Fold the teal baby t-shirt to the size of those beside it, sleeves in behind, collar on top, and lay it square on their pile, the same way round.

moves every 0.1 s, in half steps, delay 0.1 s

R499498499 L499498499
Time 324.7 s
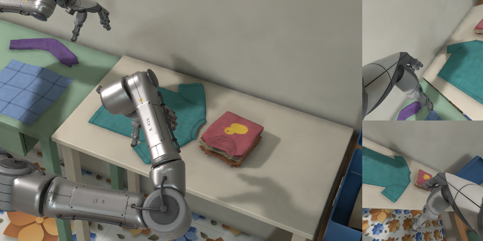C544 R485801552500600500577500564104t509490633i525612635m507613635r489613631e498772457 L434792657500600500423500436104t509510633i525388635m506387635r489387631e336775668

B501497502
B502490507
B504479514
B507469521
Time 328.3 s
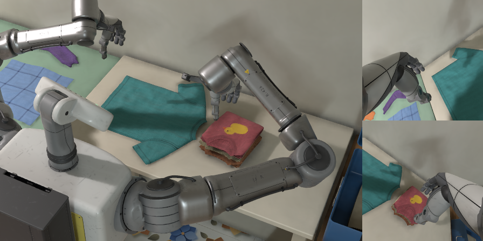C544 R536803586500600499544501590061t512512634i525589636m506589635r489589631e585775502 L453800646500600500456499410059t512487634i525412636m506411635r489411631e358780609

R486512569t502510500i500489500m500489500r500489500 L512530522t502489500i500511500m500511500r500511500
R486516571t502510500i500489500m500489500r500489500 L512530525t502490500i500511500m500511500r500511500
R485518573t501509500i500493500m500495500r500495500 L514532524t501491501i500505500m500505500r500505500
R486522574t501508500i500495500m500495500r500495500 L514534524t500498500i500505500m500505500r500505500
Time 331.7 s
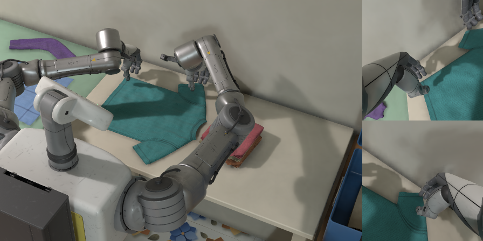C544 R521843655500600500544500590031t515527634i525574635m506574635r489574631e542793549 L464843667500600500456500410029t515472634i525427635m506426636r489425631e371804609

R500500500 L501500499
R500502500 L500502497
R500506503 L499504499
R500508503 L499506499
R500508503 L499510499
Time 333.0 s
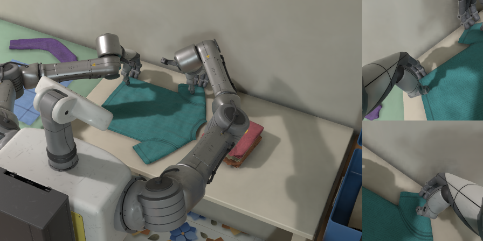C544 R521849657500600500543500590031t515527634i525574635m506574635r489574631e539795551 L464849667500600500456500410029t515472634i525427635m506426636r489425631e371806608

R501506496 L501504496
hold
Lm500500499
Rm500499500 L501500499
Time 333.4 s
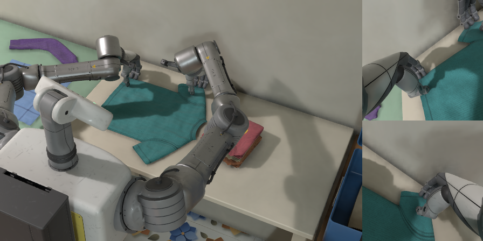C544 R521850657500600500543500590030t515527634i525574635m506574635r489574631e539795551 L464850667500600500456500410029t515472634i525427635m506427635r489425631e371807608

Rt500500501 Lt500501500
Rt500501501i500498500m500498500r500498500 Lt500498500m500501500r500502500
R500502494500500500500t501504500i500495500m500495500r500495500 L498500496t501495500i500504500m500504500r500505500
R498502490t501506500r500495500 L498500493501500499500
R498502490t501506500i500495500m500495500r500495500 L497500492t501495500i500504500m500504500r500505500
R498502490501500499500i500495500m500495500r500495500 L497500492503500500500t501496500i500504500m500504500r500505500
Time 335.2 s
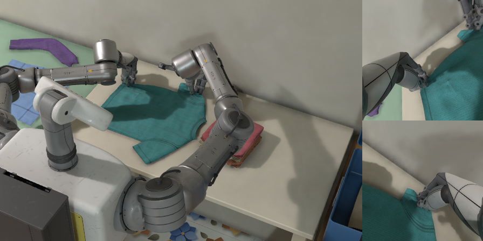C544 R520850654501600502543497590000t517542635i526556636m507556636r489552632e542796548 L462850664501600503456503410000t517458636i525443637m506443637r489448632e368808606

Rt505540480i493477489m499487493 Lt502482494i498511496m500506497
Rt505539480i494477489 Lt504468486i495518492m499510494
Rt505538480 Lt506457478i493524488m499514492
Rt505538480 Lt506458478i492522489
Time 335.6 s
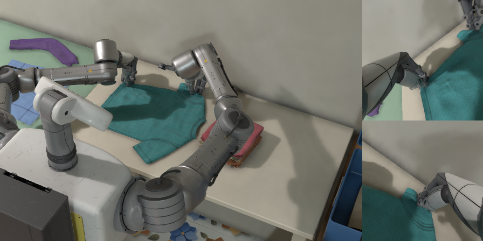C544 R520850654501600502543497590000t517544635i526554636m507555636r489551632e542797548 L462850664501600503456503410000t517457636i528447635m507443637r489448632e368808606

Rt505538480 Lt505460479i491520490
Rt505538480 Lt506459479i492522489
Rt505538480 Lt506459479
R500500494t505538480 Lt506459479
R498494493501500499500t505538480 L500500497t506459479
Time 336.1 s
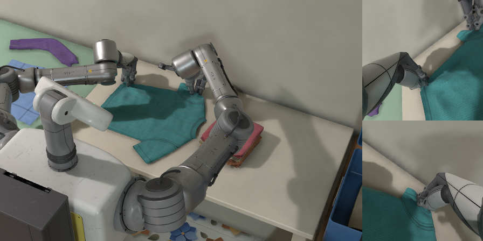C544 R519850654501600502543498590000t517544635i526554636m507555636r489551632e542797548 L462850664501600503456503410000t517456635i526446636m510443637r489448632e368808606

R497486489t505538480 L498496496501498499500t506459479
R495478485503500500500t505538480 L498494496t506459479
R492474482504500498500t505538480 L497492494503500500500t506459479
R492472479t505537480 L498488493t506459479
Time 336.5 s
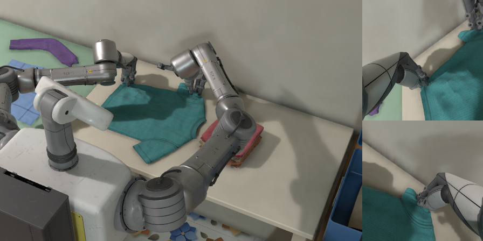C544 R518847651502600504543495590000t518545635i526554636m507555636r489551632e545795547 L462849664502600503457504410000t517456635i526446636m510443637r489448632e367808606

R489470476504500498500t505537480 L498488490504500498500t506459479
R490470475506500497500t505537480 L498486490506500497500t506459479
R490470472507500495500t505537480e515502489 L495488490508500497500t505459479
R488470472508500497500t505537480 L495488490508500497500t505459479
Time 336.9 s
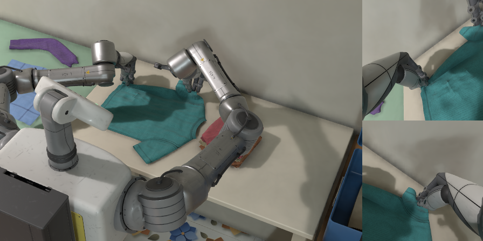C544 R517842648504600508543491590000t518546634i526554636m507555636r489551632e549794544 L462847662503600506457507410000t517456635i526446636m510442637r489448632e365808606

R487472469507500498500t505536480 L495490490508500497500t505459479
R487474469506500497500t505536480 L497490489507500495500t506459479
R489474471506500497500t505536480 L497490489507500495500t506459479
R486476471506500497500t505536480 L498490487508500497500t506459479
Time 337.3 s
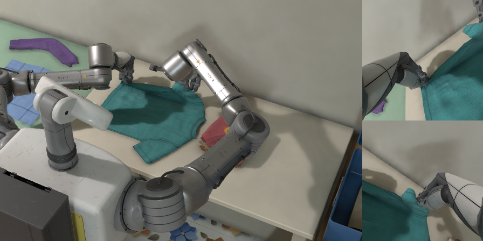C544 R514836642506599513543485589000t518546634i526554636m507555636r489551632e553793542 L461845661506599512457513411000t517456636i526447635m510442637r489448632e362809604

R488478472506500497500t505536480 L497494489508500497500t506459479
R489482474506500497500t505536480 L497494489507500495500t506459479
R491484478506500497500t505536480 L495494490506500497500t506459479
R492488482t505536480 L497496492504500498500t506459479
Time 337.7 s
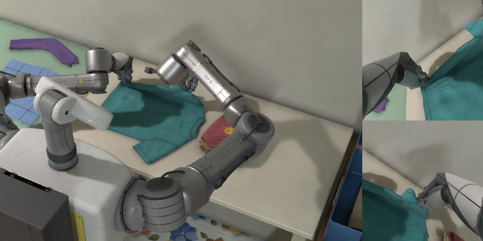C544 R511832637509598518543480588000t518546634i526554636m507555636r489551632e556792540 L460844659509598518458520412000t517456635i526447635m510442637r489448632e359811603

R495492487501500499500t505536480 Lt505459479
R498496493t505536480 Lt505459479
Rt505536480 L500496497t506459479
Rt505536480 L500496497t506459479
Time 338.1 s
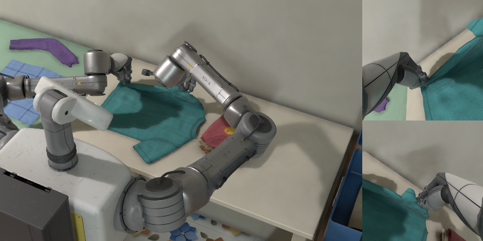C544 R511831635509598519543479588000t518546634i526554636m507555636r489551632e556791540 L460844659509598519458521412000t517456636i526447635m510442637r489448632e359811603

Rt505536480 Lt506459479
Rt505536480 Lt506459479
Rt505536480 Lt506459479
Rt505536480 Lt506459479
Rt505536480 Lt506459479
Rt505536480 Lt506459479
Rt505536480 Lt506459479
Rt505536480 Lt505459479
Rt505536480 Lt505459479
Rt505536480 Lt506459479
Rt505536480 Lt506459479
Rt505536480 Lt506459479
Rt505536480 Lt506459479
Rt505536480 Lt506459479
Rt505536480 Lt506459479
Rt505536480 Lt506459479
Rt505536480 Lt506459479
Rt505536480 Lt506459479
Rt505536480 Lt506459479
Rt505536480 Lt506459479
R500498494t505536480 Lt506459479
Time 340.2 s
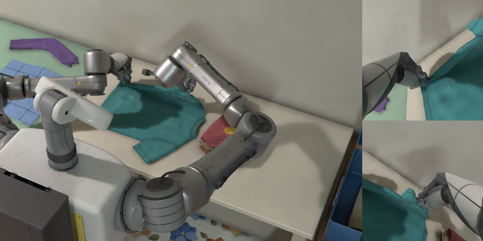C544 R511831635509598519543479588000t518546634i526554636m507555636r489551632e556791540 L460844659509598518458521412000t517456635i526446636m510442637r489448632e359811603

R498500490503500500500t505536480 L500498494504500498500t505459479
R497502486507500498500t505536480 L498498493506500497500t505459479
R494504483508500497500t505536480 L498500493507500498500t505459479
R492504482507500495500t505536480 L498498493507500498500t505460479
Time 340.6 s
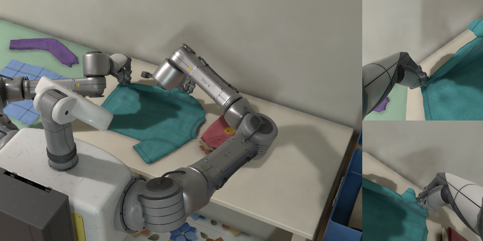C544 R510831634511597522542475587000t518546634i526554636m507555636r489551632e557792539 L459844658510597522458524412000t517455635i526447636m510442638r489448632e358812602

R491506481507500495500t505536480 L498500490508500497500t505459479
R491508478510500495500t505536480 L497500492510500495500t505459479
R490510475510500495500t505536480 L497500492511500494500t505459479e490512491
R489510474510500495500t505536480 L497502489511500494500t505459479
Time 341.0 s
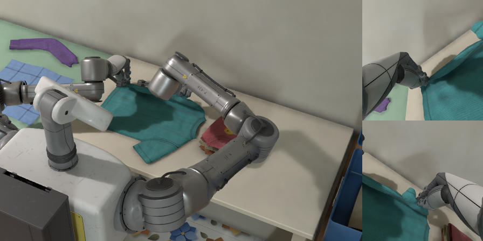C544 R508833630514595528541469586000t518546634i526554636m507555636r489551632e559794537 L459844657513595528459531414000t517456636i526446636m510442638r489448632e356815600

R489512474511500494500t505536480e502524491 L497500489511500494500t506459479
R489514474514500494500t505536480e504524490 L497502489511500494500t505459479
R489514474513500495500t505536480e504512493 L497502489513500495500t505459479
R489514474513500495500t505537480e503492500 L497502489513500495500t505459479
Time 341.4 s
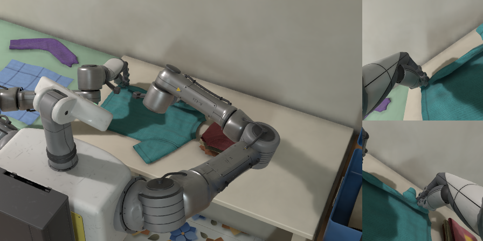C544 R506836625517592536540460582000t518546634i526554636m507555636r489551632e559797535 L458844656517592536460540417000t517456636i526446636m510442638r489448632e353818597

R488516475511500494500t505536480e499466510 L497502489514500494500t505459479
R488516475511500494500t505536480e492440520 L495502490514500494500t505459479
R486516476511500494500t505536480e484420529 L495504490511500494500t505459479
R489518476511500494500t505537480e474416534 L495506490511500494500t505459479
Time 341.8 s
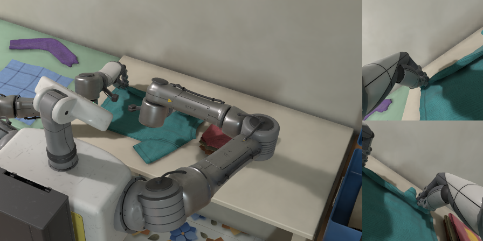C544 R503840621521587544538451578000t518546634i526554636m507555636r489551632e558786539 L458845654521588544462548421000t517456636i526446636m510442638r489448632e351823594

R491518478510500495500t505536480e465416538 L497504492511500494500t505459479
R495518479510500495500t505536480e455426537 L497506492511500494500t505459479
R494516480508500494500t505536480e452440535 L498506490511500497500t505459479
R495514482507502495500t505537480e448454533 L498506490510500495500t505459479
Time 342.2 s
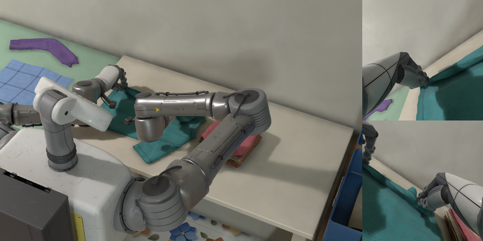C544 R502844617524582551535443575000t518546634i526554636m507555636r489551632e550771546 L457847653524583550464556425000t517456636i526446636m510442638r489448632e349827590

R495514485507502495500t505537480e452464529 L500504492508500497500t505459479
R497512486506500497500t505536480e457472523 L500504494508500497500t505459479
R497510489506500497500t505536480e464480518 L500502494506500497500t505459479
R500508492t505537480e474494514 L498502496504500498500t505459479
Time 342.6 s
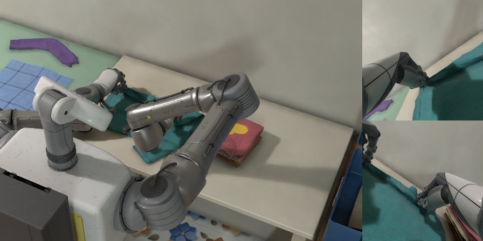C544 R501847615526579555534439571000t518546634i526554636m507555636r489551632e541764551 L457848652526579555466561428000t517456636i526446636m510442638r489448632e349831588

Rt505537480e485498508 L500498497t505459479
Rt505537480 L501498499501500499500t505459479
R500498497t505536480 Lt505459479
Rt505536480 Lt505459479
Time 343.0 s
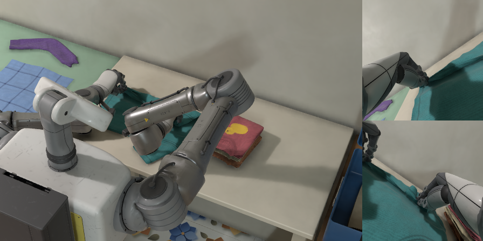C544 R501847614527579555534439571000t518546634i526554636m507555636r489551632e539763552 L457848652527579555466562429000t517456636i526446636m510442638r489448632e348831587

Rt505537480 Lt505459479
Rt505536481 Lt505459479
R500498497t503528486i496487494m499493495r500504500 L500496497t504468485i495516493m496511494r500496500
Rt500506495i499501498m500506498r500512501e492490503 Lt500492494i498498498m497498497r500488501
R500496494t497486500i499515501m500511499r500521500e483486506 L500494494t498513499i501484500m497489498r500484500
Rt497480500i499516499m500517500r500518501e483486506 L500494494t497519499i500482500m499489497r500482500
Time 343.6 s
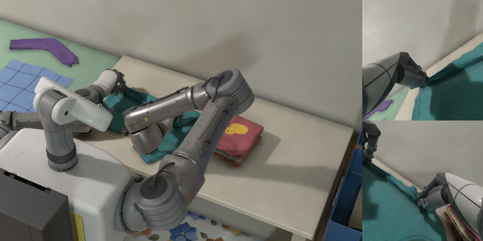C544 R501847614527579555534439571000t518546633i527557636m507559634r489559632e538762552 L457848652527579555466562429000t518455634i525443636m507440636r489441632e348831587

R498494493t496478501i499518499m500515501r500511499e480484506 L498492493t497521500i499482499m499486499r500489499
R497494489t498490500i499509499m500508500r500504499e485482505 L498494490499500501500t498510500i499492500m500492500r500493500
R495492487499500501500t500498500m500502500e486482503 L497492489t500502500m500496501
R495492487r500501500e486480503 L495492487499500501500
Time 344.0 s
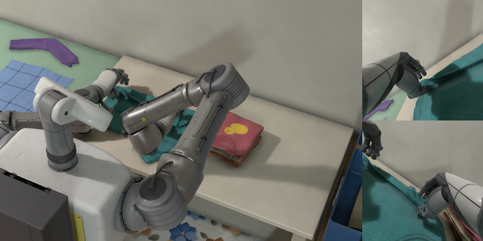C544 R500846613526579555534439571032t515526634i525575635m507574635r489574631e534758553 L456846651526579555466561428032t515473634i525425635m506426635r489426631e348830587

R495494487497500500500i500499501e490486502 L495494487499500501500i500501500
R495492487497500500500e494490500 L497492489499500501500
R497494486 L497492489499500501500
R497494486499500501500 L497492489496500502500
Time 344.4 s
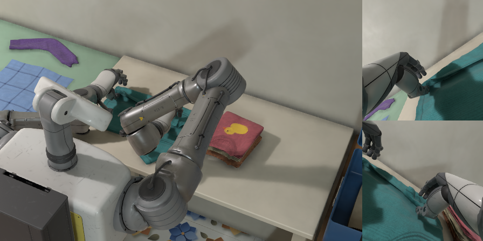C544 R499845611526580554535440572031t515527634i525574636m507574635r489574631e533755553 L455846649526580554465560428031t515473634i525426635m506426635r489426632e346829587

R494494483496500502500 L495494485494500503500
R492494479493500505500 L494494480494500503500
R489494476492500506500 L492494479493500505500
R489494476492500503500 L494494480490500505500
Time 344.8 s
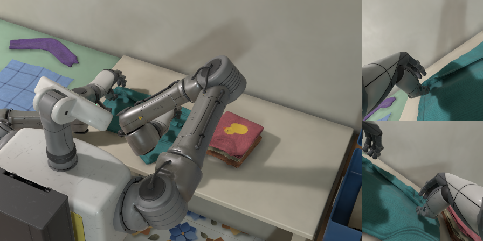C544 R497844607524583550536444575031t515527634i525574636m507574635r489574631e533753553 L453845645524583550464556425031t515473634i525426635m506426635r489426632e345828587

R490494475492500503500 L494494480490500505500
R492494476490500505500 L492494482490500505500
R492494476490500505500 L491494481493500505500
R489494476490500505500 L492494479493500505500
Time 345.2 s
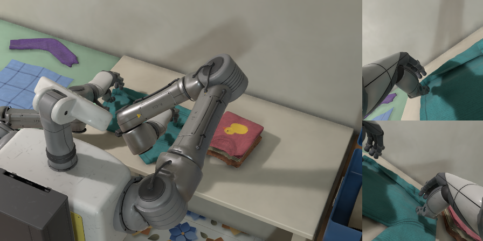C544 R495844602522586545537450578031t515527634i525574636m507574635r489574631e534751552 L452844642522587545463550422031t515473634i525426635m506426635r489426632e344825588

R489492476490500505500 L494492480490500505500e495478512
R491488478489500506500 L494486483487500505500e499472516
R492486479489500506500 L492484482486500506500
R492486479486500506500 L494484480486500506500
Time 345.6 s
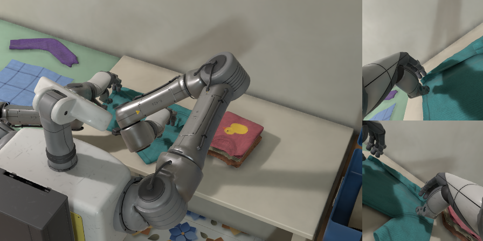C544 R492842597518591538539458582031t515527634i525574636m507574635r489574631e536748550 L450843638518591537461542418031t515473634i525426635m506426635r489426632e343821590

R491486478486500506500 L494484480488500508500
R491486478486500506500 L494484480488500508500
R492486479488500508500 L492484482486500506500
R492486479488500508500 L494484480486500506500
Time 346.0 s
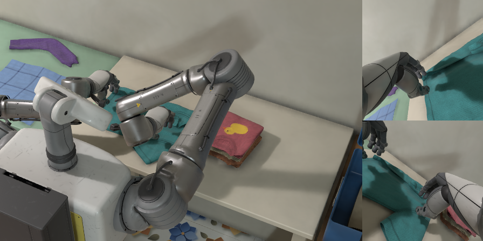C544 R490840593515594530541467585031t515527634i525574636m507574635r489574631e538744548 L448840634515594530459533415031t515473634i525426635m506426635r489426632e343816593

R495488485 L495490485
R498494493496500502500 L500494492497500503500
hold
hold
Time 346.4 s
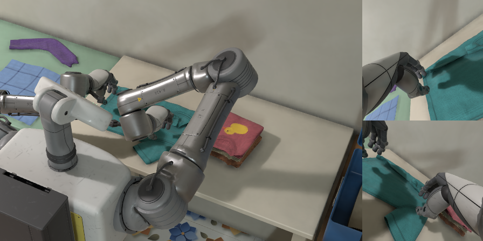C544 R489838591512596525542472587031t515527634i525574636m507574635r489574631e539743547 L447839632512596525458528413031t515473634i525426635m506426635r489426632e343814594

hold
hold
R502494504499500501500 L503496503497500500500
R503492514496500502500 L506496508494500503500
R505490521493500505500 L508494515493500505500
